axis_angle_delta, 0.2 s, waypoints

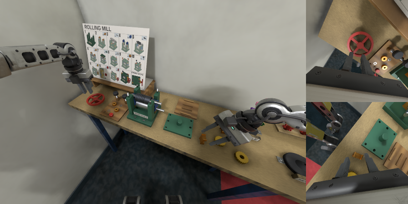R 324 -236 894, 8 47 -88, 88 38 29, 45. L 575 356 941, 0 0 -100, 0 -100 0, 24. Base. Camera 122 -1 1292, 72 -1 -70, -1 -100 0

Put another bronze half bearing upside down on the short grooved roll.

right position: 0.1 0.3 0.1; rotation: -0.50 -0.25 0.83 23.0
left position: 0.0 0.0 0.0
base: 0.0 0.0 0.0
